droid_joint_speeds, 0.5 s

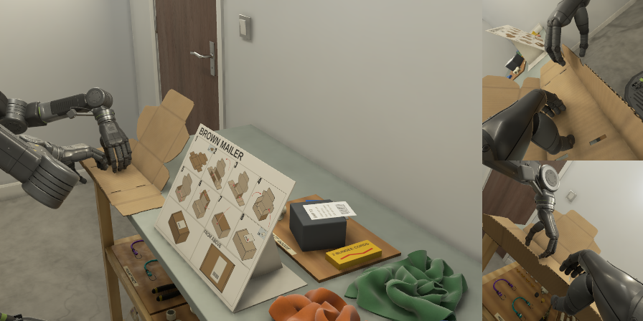R joints 50 41 -96 132 -19 -78 88, 374 -60 879, 43 12 -89, 86 23 45, 50, tips 14 14 124, 21 79 126, 4 79 125, -12 80 121, -27 82 110. L joints 39 19 -37 83 66 -81 -53, 471 60 837, 1 -1 -100, -6 100 -1, 50, tips 15 -14 124, 21 -79 126, 4 -79 125, -13 -80 122, -28 -82 109. Torso joints 327. Base. Camera 50 -1635 1571, 43 81 -39, 88 -47 -1

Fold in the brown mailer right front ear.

[0.22, 0.38, 0.12, -0.01, 0.86, 0.20, -0.14, 0.48, 0.002, 0.000, 0.000, 0.000, 0.000, 0.000, 0.000, 0.000, 0.000, 0.000, 0.000, 0.000, 0.000, 0.000, 0.000, 0.00, 0.00, 0.00, 0.00, 0.00, 0.00, 0.00, 0.51, 0.002, 0.001, -0.001, -0.002, 0.002, -0.001, 0.000, 0.000, 0.000, 0.000, 0.000, 0.000, 0.000, 0.000, 0.000, -0.001, 0.000, 0.000, 0.000]
